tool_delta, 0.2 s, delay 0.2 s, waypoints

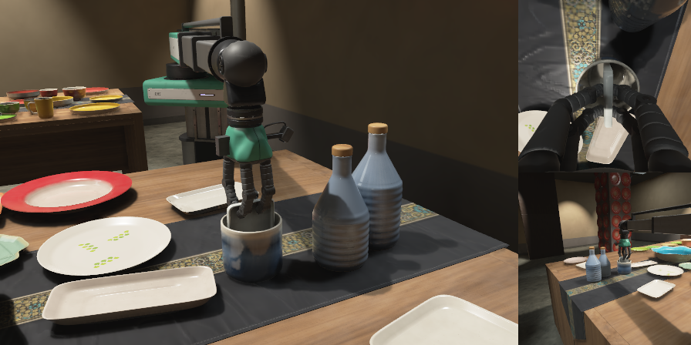R -27 301 748, 0 100 0, 50 0 -87, 0, tips 18 -6 145, 18 8 146, -18 7 146, -18 -6 146. Camera 1173, -1 30 95, 100 3 0

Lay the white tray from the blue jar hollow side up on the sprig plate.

R500500450t500523486i500467478m500467478r500532479
